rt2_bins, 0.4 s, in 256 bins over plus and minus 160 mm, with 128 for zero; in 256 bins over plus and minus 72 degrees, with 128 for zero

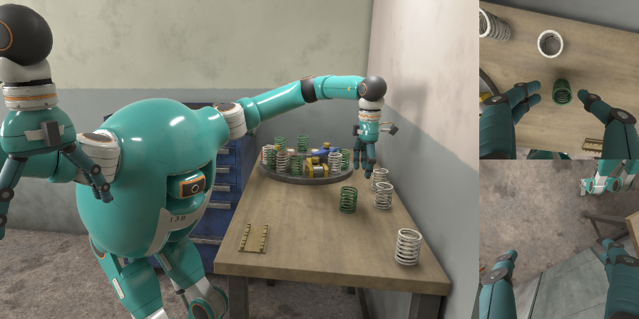R 328 -418 1070, 0 0 -100, 0 100 0, 126, tips 0 -75 146, 12 74 147, -12 74 147. L 490 380 934, -1 0 -100, 58 -81 -1, 56, tips 0 37 145, 12 -36 147, -12 -36 147. Base. Camera 822 -599 1287, -60 73 -31, 78 63 -2

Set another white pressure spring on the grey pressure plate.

0 128 128 128 128 128 128 0 128 128 128 128 128 128 128 128 128 187 64 122 128 127 82 140 128 128 128 128 128 128 128 128 128 128 128 128
